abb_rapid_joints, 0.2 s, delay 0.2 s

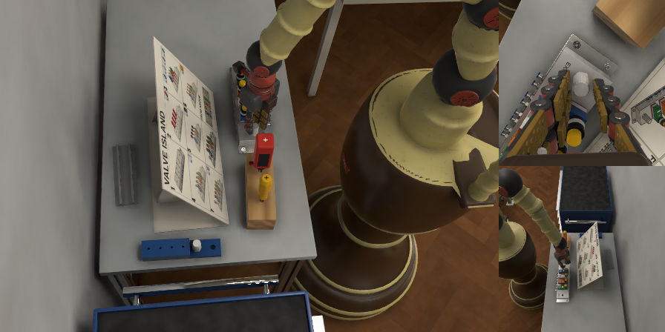R joints 16 9 45 105 1 20 -144, 441 -115 87, 0 0 -100, 80 60 0, 27. Torso joints 313. Base. Camera 616 617 1280, -11 -45 -89, -99 10 7
MoveAbsJ [15.9,9.4,45.2,105.4,0.7,20.0,-143.7], vmax, fine, tool0;
g_MoveTo 26.7;
Set_torso [313.4];
Set_base [0.0,0.0,0.0];

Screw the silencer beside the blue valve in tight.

MoveAbsJ [15.9,9.3,45.2,105.5,0.4,19.8,-154.7], vmax, fine, tool0;
g_MoveTo 15.8;
